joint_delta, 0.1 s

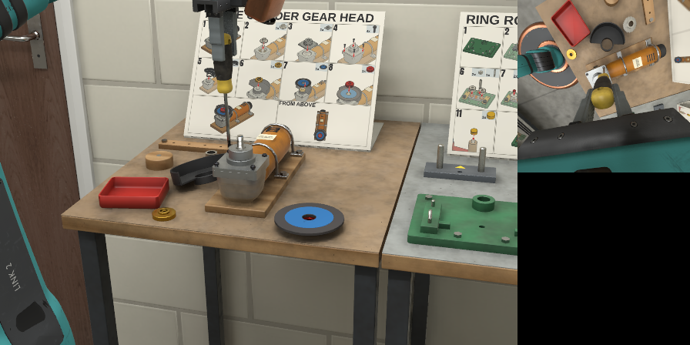R joints 34 -16 98 0 97 81, 411 -232 267, 0 0 -100, 91 -41 0, 31. Camera -780 -347 532, 92 5 -38, 4 -100 -3

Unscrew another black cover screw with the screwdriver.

R498499505499496727491
